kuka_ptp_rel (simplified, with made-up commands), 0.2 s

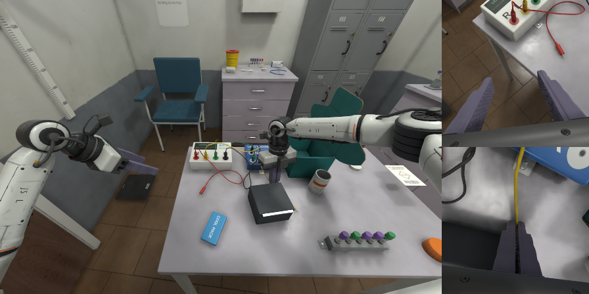R joints 87 45 -112 75 -80 77 26, 477 -331 14, -21 0 -98, 2 -100 0, 2. L joints 44 24 -24 95 -124 92 -20, 576 120 163, 34 -48 -81, -82 -57 0, 70. Torso joints 380. Base. Camera 152 -22 558, 74 -20 -65, -26 -96 0

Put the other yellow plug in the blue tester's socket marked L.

R: PTP_REL {A1 0.32, A2 0.30, A3 0.07, A4 0.15, A5 0.05, A6 0.35, A7 -0.15}
R: GRIP(0.0)
